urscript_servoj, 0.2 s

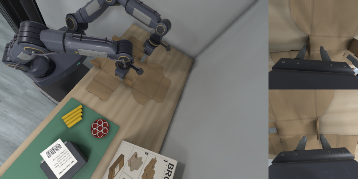R joints -32 48 3 50 -13 82 28, 555 65 850, 9 18 -98, 12 -98 -17, 48. L joints 0 37 1 51 -10 94 6, 570 258 842, -4 -18 -98, 12 -98 18, 48. Torso joints 250. Base. Camera 688 -296 1461, -6 47 -88, 80 55 24
servoj([-0.5499, 0.8465, 0.0477, 0.8794, -0.2247, 1.4316, 0.4903]) # right
rq_move(144) # right
servoj([0.0067, 0.6525, 0.0111, 0.8844, -0.1738, 1.6449, 0.1115]) # left
rq_move(144) # left
set_torso([0.250])
set_base([0.000, 0.000, 0.0000])

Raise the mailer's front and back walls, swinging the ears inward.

servoj([-0.6371, 0.7189, -0.0086, 1.1089, -0.3307, 1.3074, 0.5653]) # right
servoj([-0.0365, 0.7466, -0.0364, 0.7619, -0.2703, 1.7506, 0.1082]) # left
set_base([0.000, 0.000, -0.0004])
